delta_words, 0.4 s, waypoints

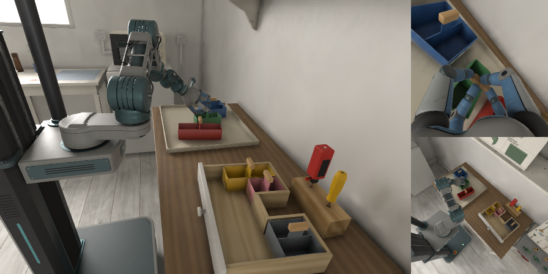R 29 456 1121, 73 64 23, 30 0 -95, 43, tips 0 -30 158, 15 0 153, 0 32 158, -12 0 151. Base. Camera 562, 2 49 87, 100 -5 0

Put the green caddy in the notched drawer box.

R up 20 close 15t500534481i472500481m500451467r523500485 B500500500
